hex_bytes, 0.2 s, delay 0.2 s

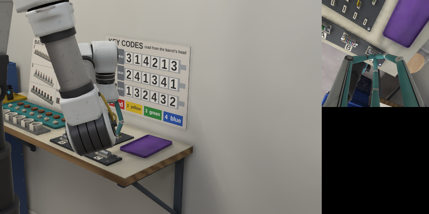R -163 474 1167, 0 100 1, 77 0 -64, 0, tips 0 -7 199, 5 3 199, -5 3 199. Camera 524, 1 28 96, 100 -3 0

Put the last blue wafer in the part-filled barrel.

801806826800800800FF3800800800800800800800800800
